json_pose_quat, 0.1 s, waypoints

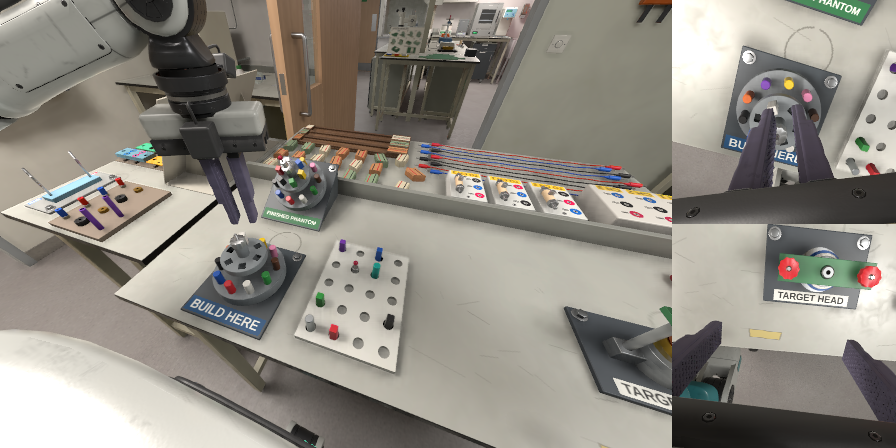R 337 -324 203, 0 0 -100, 0 -100 0, 128. L 358 280 136, 0 0 -100, 47 -88 0, 18. Base. Head 21 43. Camera 147 30 381, 68 27 -68, 36 -93 0
{"right": {"position": [0.337, -0.324, 0.203], "rotation": [0.000, 1.000, 0.000, 0.000], "gripper": 0.128}, "left": {"position": [0.358, 0.280, 0.136], "rotation": [0.000, -0.971, -0.241, -0.001], "gripper": 0.018}, "base": [0.000, 0.000, 0.000], "head": [0.372, 0.751]}

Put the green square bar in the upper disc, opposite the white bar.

{"right": {"position": [0.338, -0.324, 0.203]}, "left": {"position": [0.350, 0.245, 0.126], "rotation": [0.000, -0.983, -0.181, -0.001], "gripper": 0.027}, "head": [0.378, 0.749]}
